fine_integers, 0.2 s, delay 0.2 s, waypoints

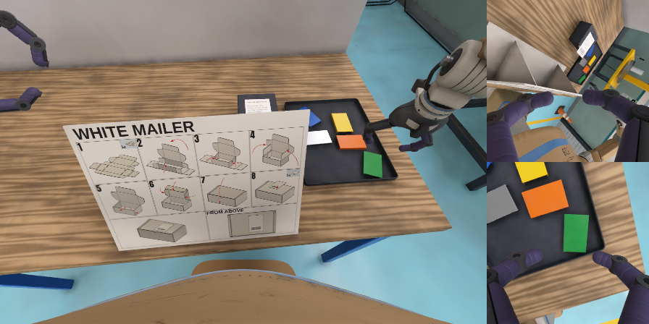R 413 -350 110, 16 -5 -99, -30 -95 0, 59, tips 0 -38 138, 0 38 138. L 367 295 330, 27 -67 -69, 62 -43 66, 32, tips 0 25 130, 0 -24 130. Base. Head 0 57. Camera 92 1 536, 54 0 -84, 0 -100 0
41324,-35044,10974,30729,-4727,2533,5946,0,-3843,13770,0,3763,13795,36736,29518,33032,21440,9194,-155,3216,0,2470,13009,0,-2406,13008,0,0,0,14,10018

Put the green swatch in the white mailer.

41742,-36839,3458,30704,-4785,2670,6004,0,-3835,13772,0,3759,13803,36726,29507,33039,21437,9187,-154,3236,0,2547,13026,0,-2419,13003,-11,-71,-9,19,10015
